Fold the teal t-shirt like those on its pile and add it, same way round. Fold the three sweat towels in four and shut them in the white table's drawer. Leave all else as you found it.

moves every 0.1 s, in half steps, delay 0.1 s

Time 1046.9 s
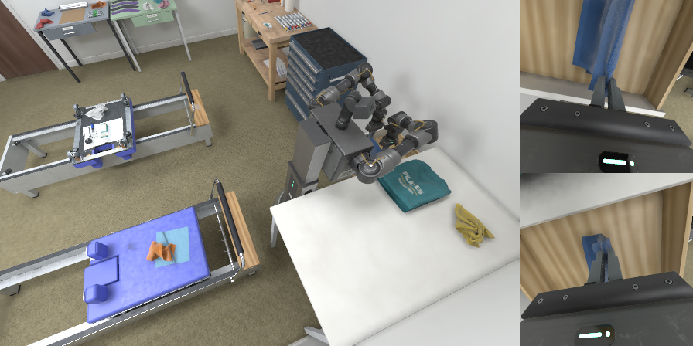C557 R712812490505599487407500464007e710712447 L699812526507598484407501464007e658709574

R446504480e502492494 L446504480
R446502478e502494494 L446502480
R446502478e502500496 L446502480
R446502480 L446502480
R446502480 L446502480
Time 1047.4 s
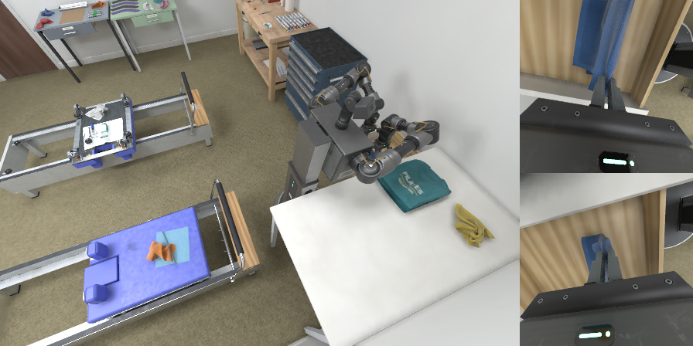C557 R698813485505599487407501464007e711712445 L685813521507598484407501464007e656709577

R446502480 L444502480e500496500
R448500480 L448500482e502494494
R458500482 L456500484
R470500488 L470500488
R482500494 L484500494
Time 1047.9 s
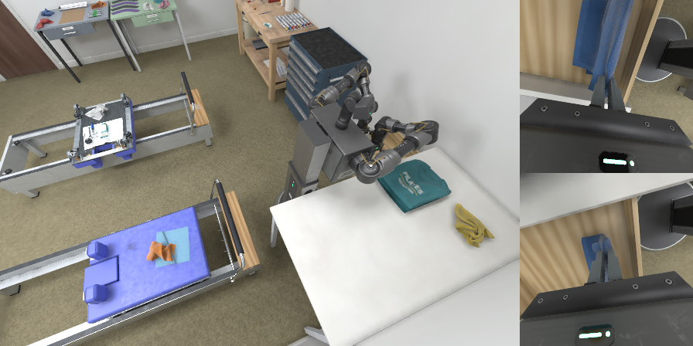C557 R686813480505599487407501465007e710712446 L672813516507598484407501464007e657708576

hold
hold
hold
hold
hold
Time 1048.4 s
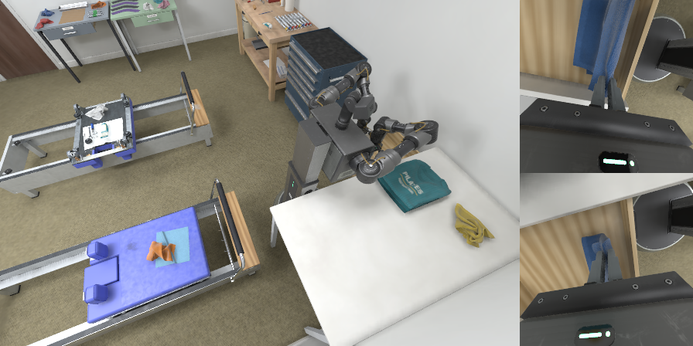C557 R684813480505599487407500465007e710712446 L671813515506598484406500465007e657708576

hold
R498508498 L496506500
R496516498 L494514500
R492524498e500516508 L490524498502498502500
R490528498502500502500e500518506 L490530498
R488532496 L488532496
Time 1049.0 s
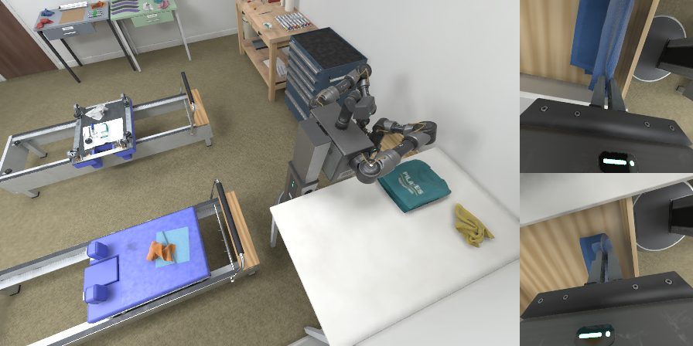C557 R683817480505599487407500464007e710715447 L670817515506599485407500464007e658711575

R488534494 L488532496
R488534496 L488532498502500502500
R488534496 L488534498
R488534494 L488534496e504540504
R488532494502498500500 L488532496e500550508
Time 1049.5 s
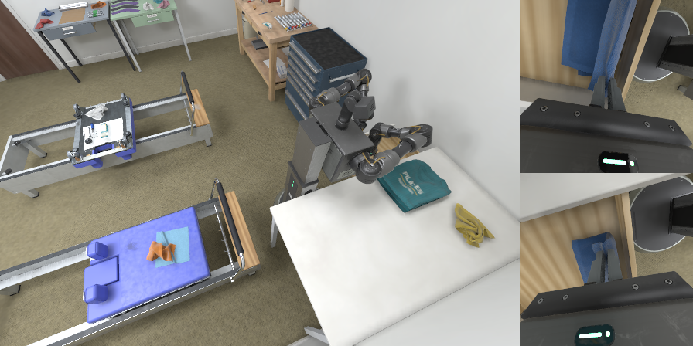C557 R680826479504599488406500465007e710722449 L666826514505599486407499464007e661719574

R488532496 L488532496e500548506
R490532496 L488532496e502538500
R494532496 L492532496
R500528498 L498528500
R512520504 L512520506500498500500
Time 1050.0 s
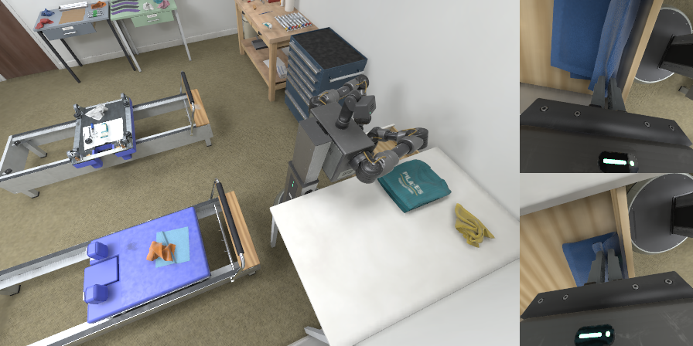C557 R678834478504599489407500464007e710729450 L664834513505599486407499464007e661730575

R524510510500498500500 L524510510
R532506512 L530506512500498500500
R534506510500498500500 L530506512500496500500
R534510510 L530510512
R532514510 L530514510
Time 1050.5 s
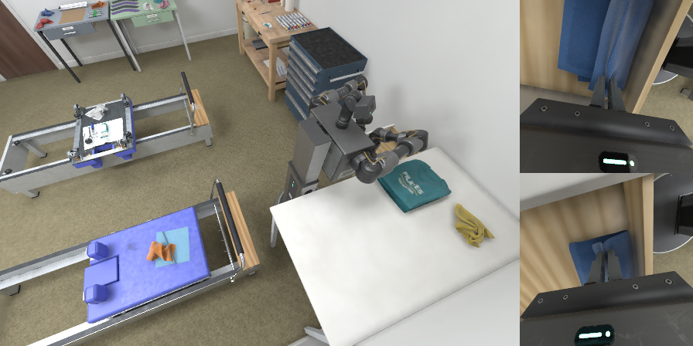C557 R685837480504599489407499463007e710731449 L670837516505599485407499463007e660732576

R530516510 L528516510
R528518510500498500500 L526518510
R526520510500496500500 L524520510500498500500
R524522510 L522522510500496500500
R518526506e500532498 L514526506
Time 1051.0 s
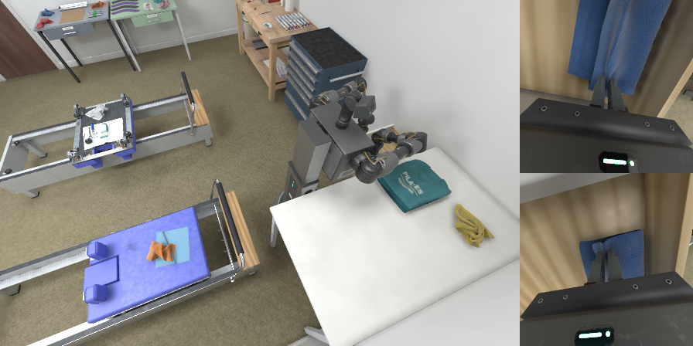C557 R692842483504599489408499462007e711734448 L677842518505599485407499462007e660735576

R510530502500498498500e500540496 L506530502
R502528498 L500526500
R498518498 L500518500
R496510498 L498510500
L498504500
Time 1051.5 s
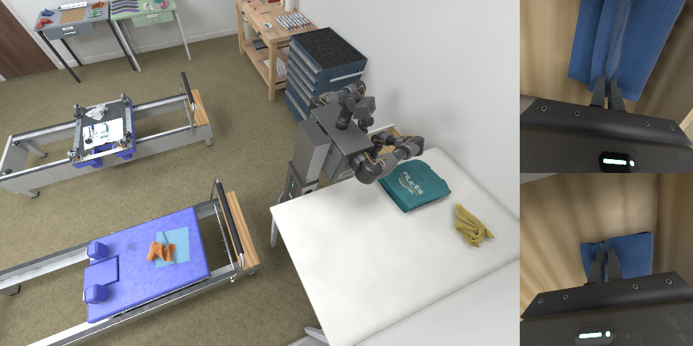C557 R693848484504599489408500461007e710741448 L679848519505599485408499462007e660740575

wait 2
R500502500 L498502500
R498506500 L498506500502500498500
R498510500500502500500 L498510500
R498510498 L500512500
R500510498 L500512500
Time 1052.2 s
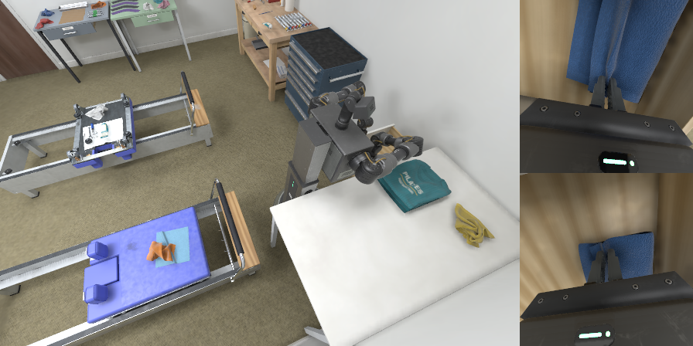C557 R693849484504599489408500462007e710743448 L678849519506599486408500462007e660742575

R500498500 L498498500
hold
hold
L500500500
hold
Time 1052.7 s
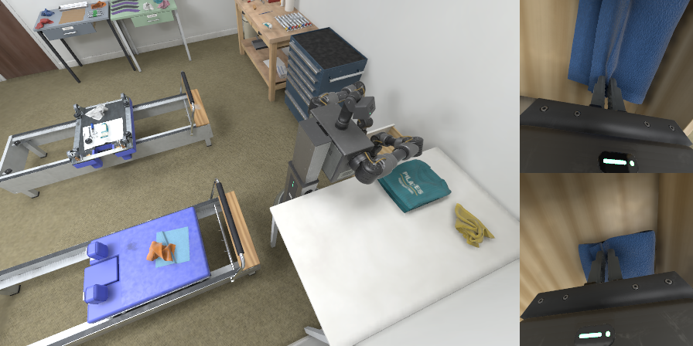C557 R693849484504599489407500462007e710743448 L678849519506599486408500462007e660742575

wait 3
R500502498
L500502500
hold
L500502500
L500502500
hold
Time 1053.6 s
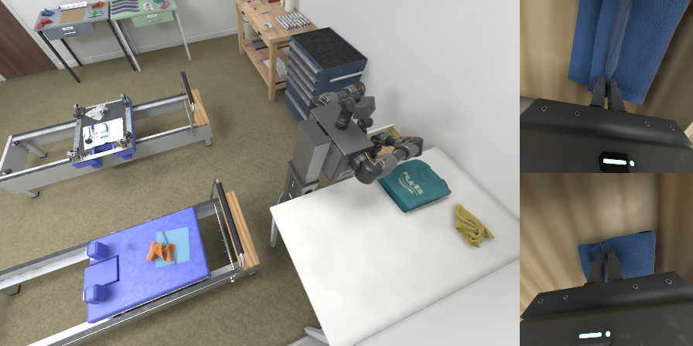C557 R693850484504599489407500462007e710743448 L679850519506599486408500462007e660742575

R500502500500500500507 L500502500500500500507
R504502500 L504502502
R506500502500500500513 L506502502500500500513
R508500502 L508500502
R506500502500498500505 L506500502500500500505
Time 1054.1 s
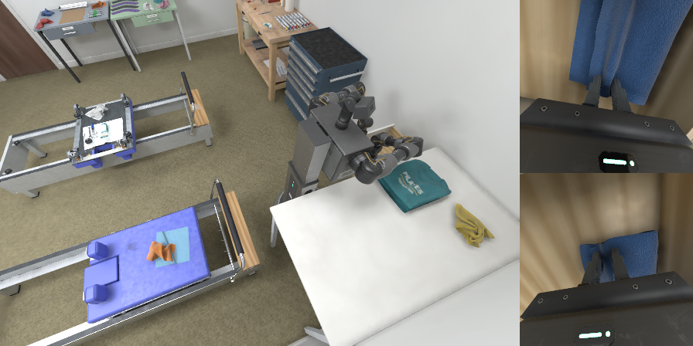C557 R694850484504599489407500463020e710743448 L679850519506599486407500462020e660743575

R506500502 L506500502
R506500502500500500506 L506500502500498500506
R506502502 L508500502
R506502502500500500505 L506502502500500500505
R506502502 L506502502
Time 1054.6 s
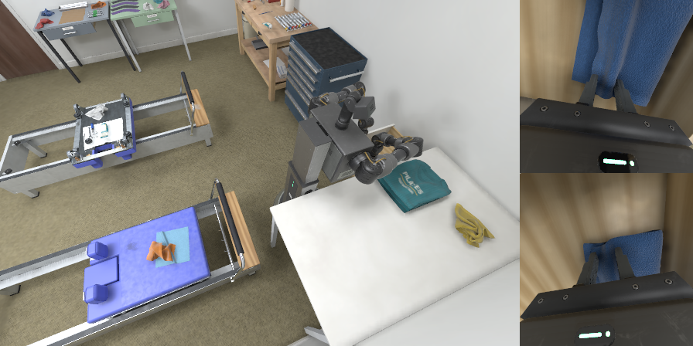C557 R696850484504599489407500462036e710743448 L681850520506599486408500461036e660742575

R506502502500500500506 L506502502500500500506
R506502502 L506502502
R506502502 L506502502
hold
hold
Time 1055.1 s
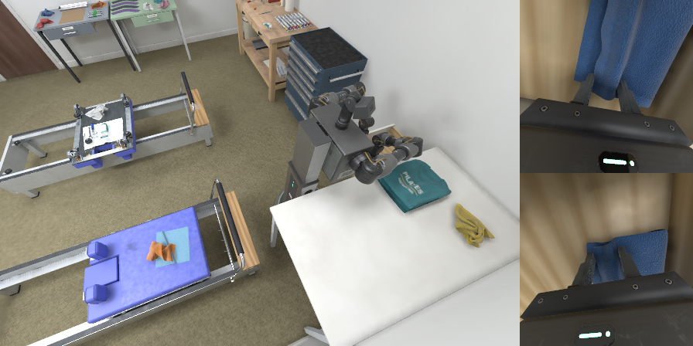C557 R697850485504599489407500462042e710744448 L682851520506599486408500462042e660743574

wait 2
R500492500 L500492500
R500484500500500498490 L500484500500500498490
R498480500500500498490 L498480498500500498494
R494482498500500500490 L494482498500500500486
R492488496 L490488496
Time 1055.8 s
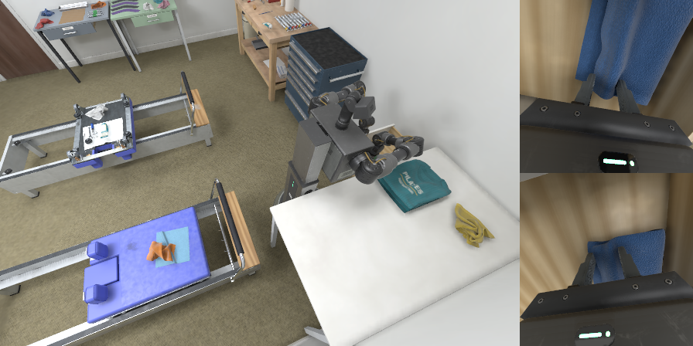C557 R697848485505599489407500462042e711742448 L682848520507599486408501462033e660741575

R490494496 L490494496
R492500498 L494500496
R496506500500500500496 L498506500
R500514500 L498512500
R500518498 L500516500
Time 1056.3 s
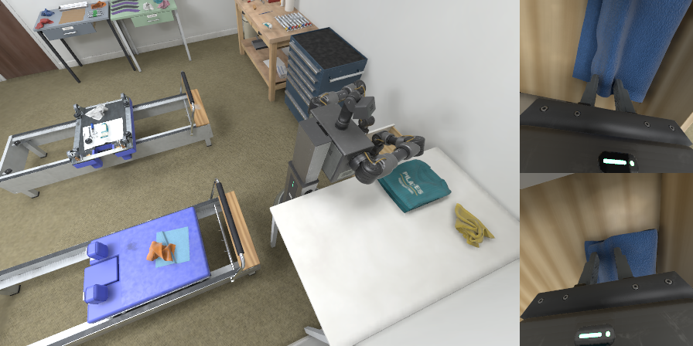C557 R695847484505599489407500462028e711741447 L681847519506599486408500462028e660740575

R500516498 L500518500
R500514500 L500514500
L500508500
hold
hold
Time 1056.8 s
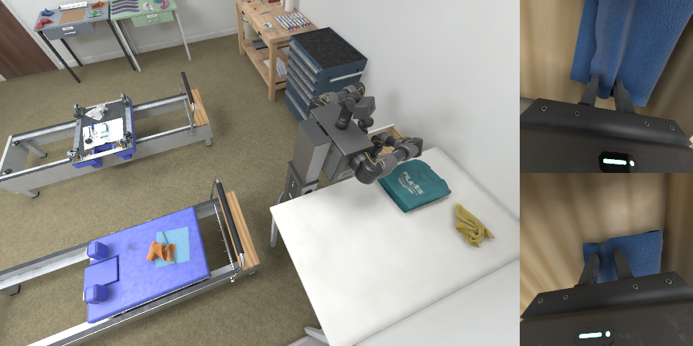C557 R695850484505599489407500462028e710744448 L681850520506599486408500462028e660743575

hold
R500502500
L500502500
hold
R500502500 L500504498
hold
R500504498
hold
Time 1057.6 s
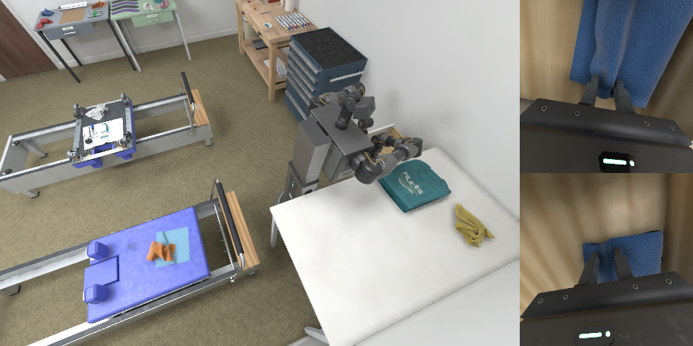C557 R695851484505599489407500462028e710744448 L681851519506599486408500462028e660743575

R500502500 L500502500
R500500500500500500504 L500502500500500500504
R502502500 L502502500
R504502502500500500508 L504502502500500500508
R506502502 L506502502
R506502502500500500504 L504502502500500500504
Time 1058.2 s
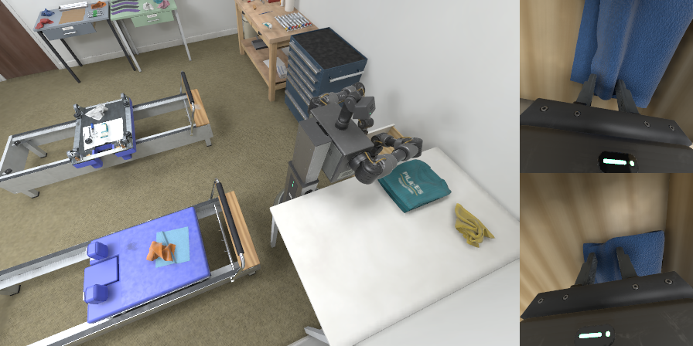C557 R696851484505599489407500462036e710745448 L681851520506599486408500462036e660744574

L504502500
R504502500500500500504 L504504500500500500504
R506502502 L506502502
R506502502500500500504 L506502502500500500504
R504504502 L506502502
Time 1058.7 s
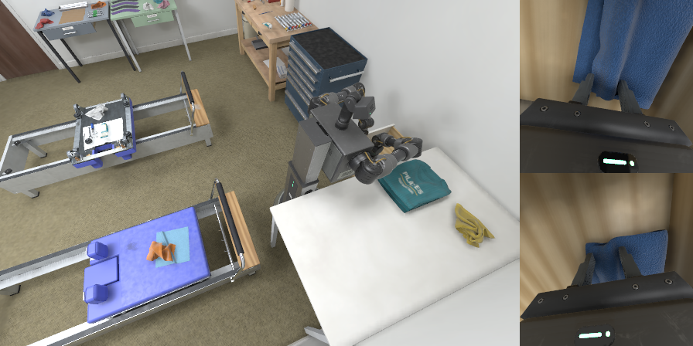C557 R697851485505599489407500462044e710745448 L682852520506599486408500462044e660744574

R504502500500500500504 L504502500500500500504
R506502502 L504502502
L504502502
hold
R500502500 L502502500
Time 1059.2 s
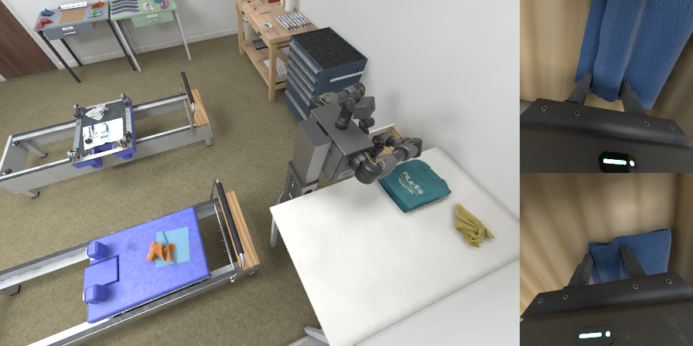C557 R698852485504599489407500462052e710745448 L683852520506599486408500462052e660744574

hold
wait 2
R502484500 L500484500500500498500
R502462500 L500464500
R500438502 L500438502
R498420502500498500497 L500420502
